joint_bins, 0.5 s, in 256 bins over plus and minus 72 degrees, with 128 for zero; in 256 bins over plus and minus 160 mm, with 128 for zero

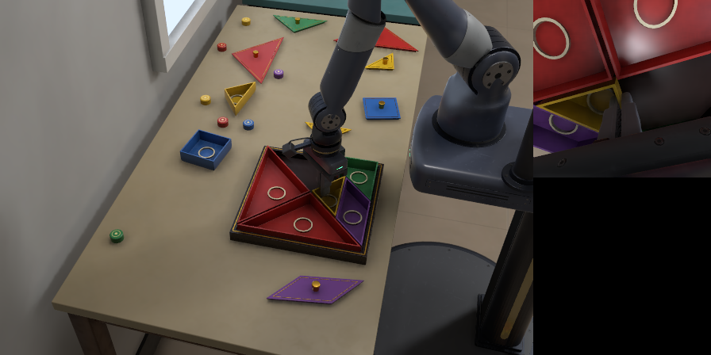R joints -28 51 111 4 18 -22, 356 164 38, -1 1 -100, 73 -68 -2, 3. Torso joints 582. Base. Camera 164 1215 1075, 22 -70 -68, -96 -28 -2

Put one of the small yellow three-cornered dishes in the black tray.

128 129 128 129 128 128 35 128 128 128 128
